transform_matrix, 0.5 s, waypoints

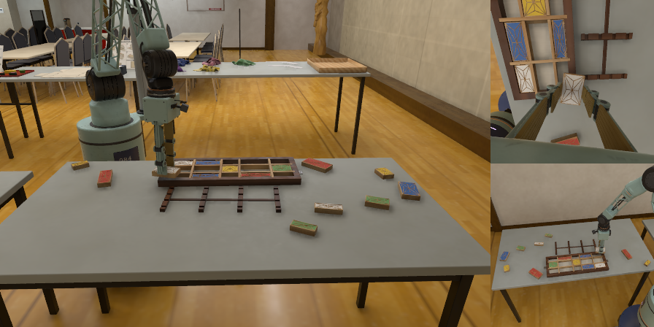R 632 -97 81, 1 -5 -100, 56 -83 4, 55. Base. Camera 1622 -699 585, -65 65 -41, 71 71 0
matrix: 0.827 0.562 0.007 0.632 0.561 -0.826 -0.050 -0.097 -0.022 0.045 -0.999 0.081; gripper: 0.055
base: 0.000 0.000 0.000

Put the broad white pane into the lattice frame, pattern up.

matrix: 0.700 0.714 0.002 0.599 0.713 -0.699 -0.058 -0.024 -0.040 0.042 -0.998 0.072; gripper: 0.045
